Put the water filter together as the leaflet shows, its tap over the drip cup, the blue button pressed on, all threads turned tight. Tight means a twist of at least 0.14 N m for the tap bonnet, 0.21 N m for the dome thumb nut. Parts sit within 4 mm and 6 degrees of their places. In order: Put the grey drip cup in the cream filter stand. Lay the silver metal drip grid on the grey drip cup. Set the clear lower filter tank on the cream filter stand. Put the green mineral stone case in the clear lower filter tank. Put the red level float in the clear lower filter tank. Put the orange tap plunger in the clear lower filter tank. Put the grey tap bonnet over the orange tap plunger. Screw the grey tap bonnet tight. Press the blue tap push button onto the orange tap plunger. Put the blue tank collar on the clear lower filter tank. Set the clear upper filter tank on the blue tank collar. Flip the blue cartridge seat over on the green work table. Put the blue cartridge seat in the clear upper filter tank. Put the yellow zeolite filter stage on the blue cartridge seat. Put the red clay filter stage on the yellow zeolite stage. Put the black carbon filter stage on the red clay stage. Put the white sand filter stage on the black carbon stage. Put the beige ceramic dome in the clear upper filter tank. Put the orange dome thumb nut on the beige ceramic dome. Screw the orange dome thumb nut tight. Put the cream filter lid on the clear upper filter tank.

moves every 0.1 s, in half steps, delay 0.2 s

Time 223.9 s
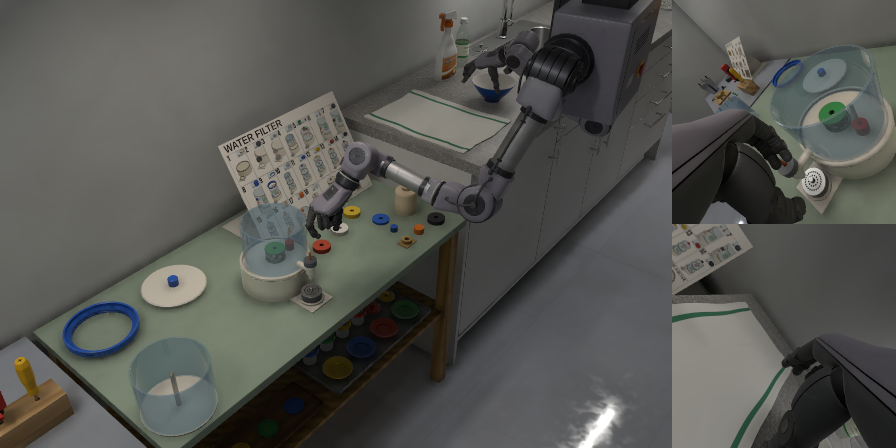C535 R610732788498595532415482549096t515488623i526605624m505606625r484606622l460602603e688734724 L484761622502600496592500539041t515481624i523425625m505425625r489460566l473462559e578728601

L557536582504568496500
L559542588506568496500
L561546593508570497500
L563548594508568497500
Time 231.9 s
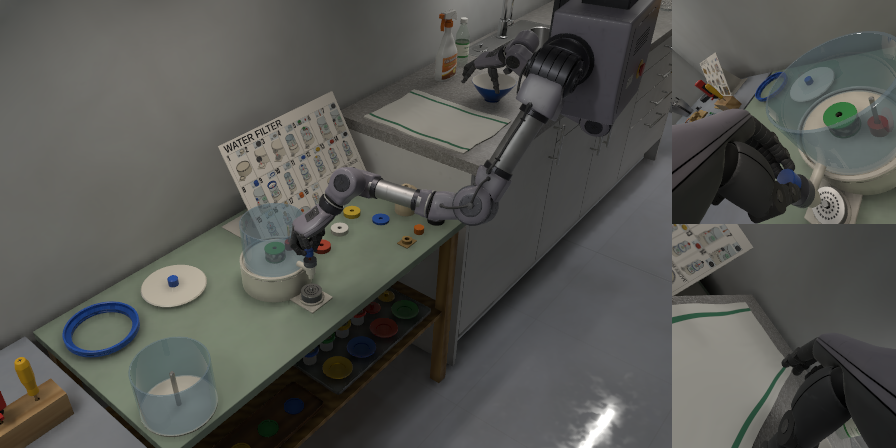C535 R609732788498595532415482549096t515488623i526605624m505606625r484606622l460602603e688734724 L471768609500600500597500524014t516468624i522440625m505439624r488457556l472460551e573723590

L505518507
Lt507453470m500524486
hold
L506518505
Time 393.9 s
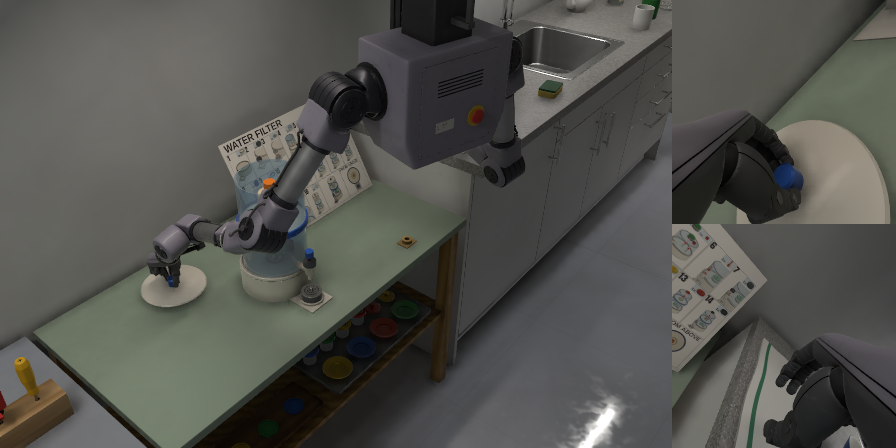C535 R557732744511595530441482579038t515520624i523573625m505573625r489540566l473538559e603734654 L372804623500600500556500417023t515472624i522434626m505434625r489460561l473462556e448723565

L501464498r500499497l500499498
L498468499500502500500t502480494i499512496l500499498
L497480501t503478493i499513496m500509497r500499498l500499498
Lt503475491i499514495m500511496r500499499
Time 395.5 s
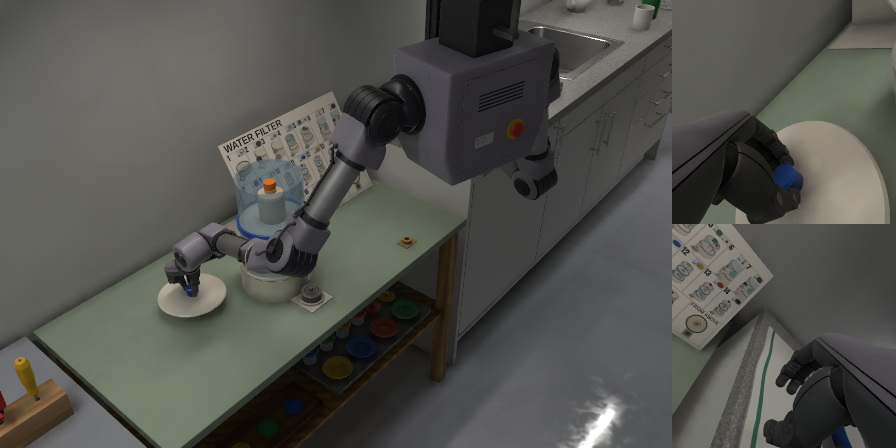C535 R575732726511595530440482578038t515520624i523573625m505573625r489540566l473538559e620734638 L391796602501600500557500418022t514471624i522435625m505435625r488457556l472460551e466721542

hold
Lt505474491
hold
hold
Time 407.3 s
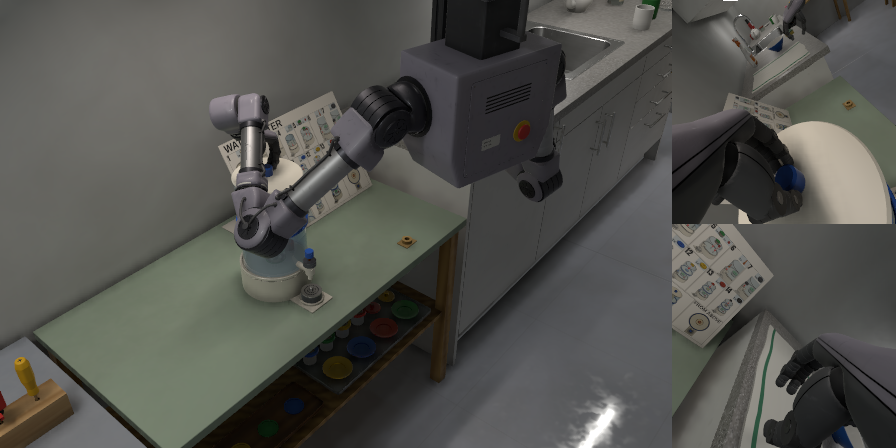C535 R576732724511595530440482578038t515520624i523573625m505573625r489540566l473538559e623734635 L445718630500600500449500414026t515474625i522432626m505433625r488457556l472460551e452707542

L500422500t500505500m500495500r500501505l501502505
L500436500t500502500r500501505l500501505
L500452500r500501505l500501504
L500474500r500501504l500500503
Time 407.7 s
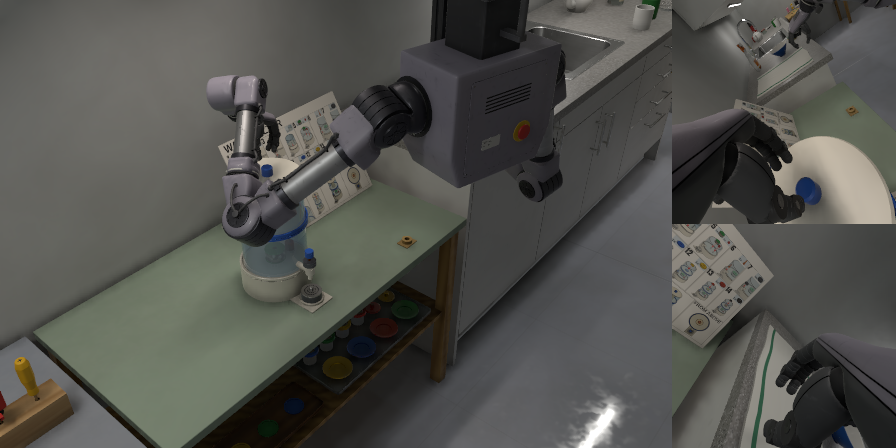C535 R576732724510595530440482578038t515520624i523573625m505573625r489540566l473538559e623734635 L445704630499600500449500414038t515480625i523427626m505427625r488458560l473462555e445700544

Lr500501503
hold
hold
hold
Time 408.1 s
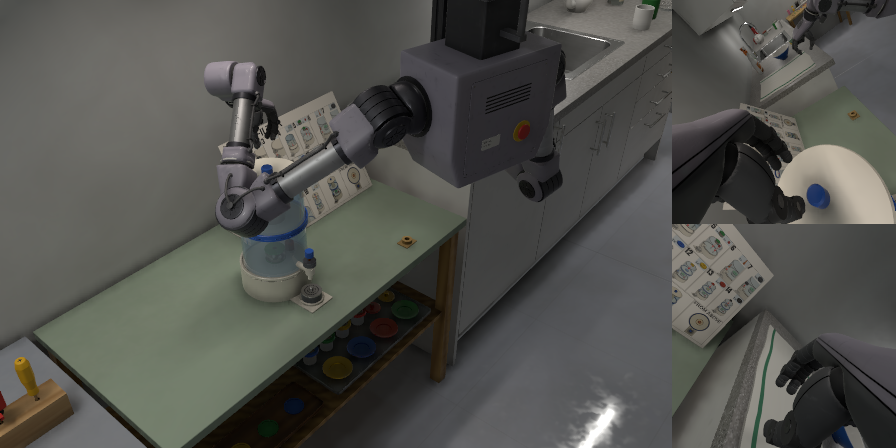C535 R576732724511595530440482578038t515520624i523573625m505573625r489540566l473538559e623734635 L445697630500600500449500414039t515480625i523427626m505426625r489460565l473462559e443696546

hold
hold
hold
hold
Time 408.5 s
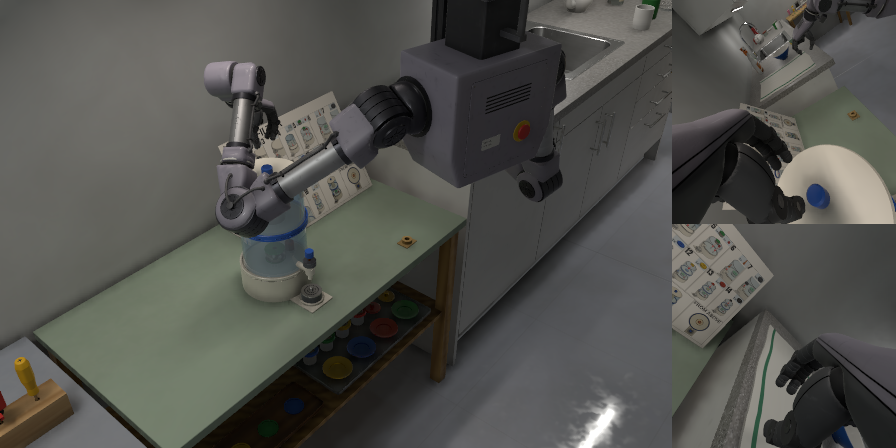C535 R576732724511595530440482578038t515520624i523573625m505573625r489540566l473538559e623734635 L445698630500600500449500414039t515480625i523427626m505426625r489460566l473462559e443696546

hold
hold
hold
hold
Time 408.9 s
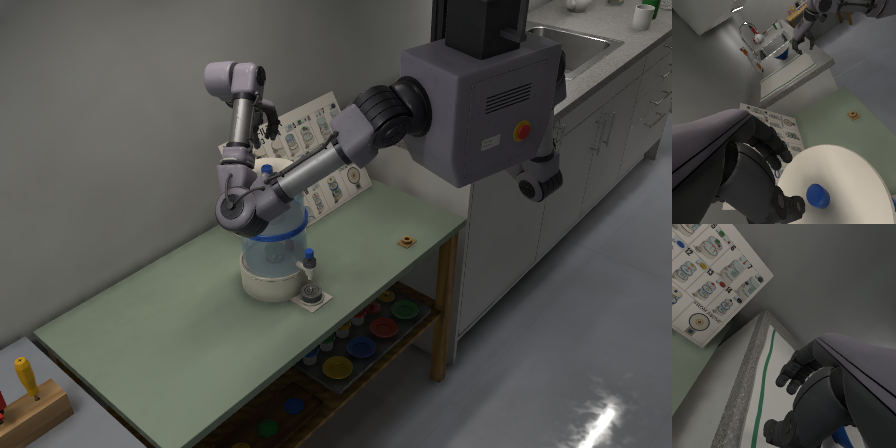C535 R576732724511595530440482578038t515520624i523573625m505573625r489540566l473538559e623734635 L445698630500600500449500414039t515480625i523427626m505426625r489460566l473462559e443696546

done
